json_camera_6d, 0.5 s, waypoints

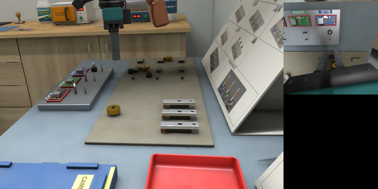R -69 -108 708, 5 92 39, -12 -38 92, 23. Camera 230, -5 -92 -38
{"arm": {"position": [-0.069, -0.108, 0.708], "rotation": [-0.992, 0.090, -0.092, -0.120, -0.379, 0.918], "gripper": 0.023}}

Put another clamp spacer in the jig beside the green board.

{"arm": {"position": [-0.031, -0.088, 0.712], "rotation": [-0.917, 0.197, -0.346, -0.395, -0.340, 0.853], "gripper": 0.023}}
